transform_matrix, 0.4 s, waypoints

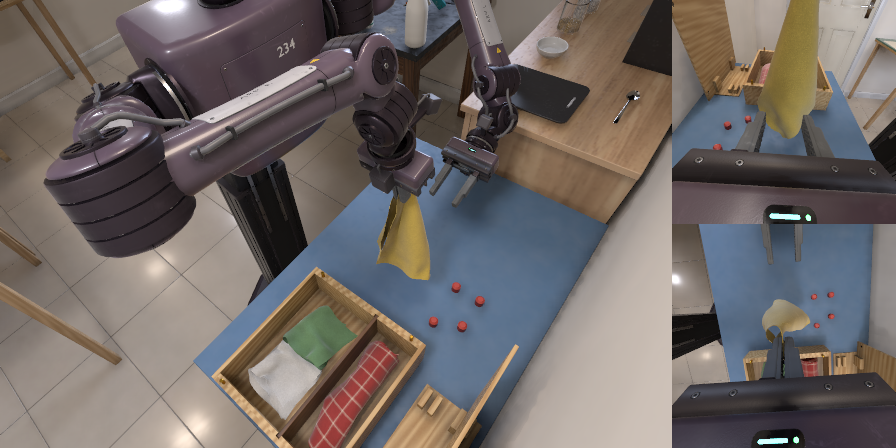R 359 66 352, -2 22 -98, 100 9 0, 2. L 356 216 210, 9 -93 -35, -100 -10 0, 45. Base. Camera 651 -292 901, -48 34 -80, 69 72 -10
right matrix: -0.092 0.996 -0.018 0.359 0.971 0.094 0.218 0.066 0.219 0.002 -0.976 0.352; gripper: 0.002
left matrix: 0.031 -0.995 0.091 0.356 -0.345 -0.096 -0.934 0.216 0.938 -0.003 -0.346 0.210; gripper: 0.045
base: 0.000 0.000 0.000

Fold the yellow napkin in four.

right matrix: -0.092 0.996 -0.021 0.359 0.973 0.094 0.212 0.065 0.213 -0.001 -0.977 0.352; gripper: 0.000
left matrix: 0.026 -0.995 0.092 0.356 -0.337 -0.096 -0.937 0.215 0.941 -0.007 -0.338 0.209
